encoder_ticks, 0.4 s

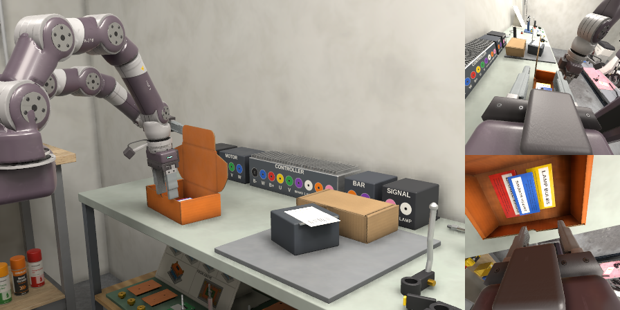R joints -26 35 39 72 -5 29 30, 473 2 76, 9 0 -100, 1 -100 0, 60. L joints 19 83 -4 49 -107 -102 49, 583 153 219, -1 -99 -10, -100 1 0, 50. Torso joints 803. Base. Camera -153 -1247 464, 55 81 -21, 82 -57 -3
1752,2448,2496,2862,1991,2381,2388,60,2270,2992,2004,2601,827,886,2609,50,803,0,0,2048

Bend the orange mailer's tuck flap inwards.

1752,2453,2496,2858,1993,2378,2388,60,2232,2965,2022,2638,857,925,2591,50,803,0,0,2048
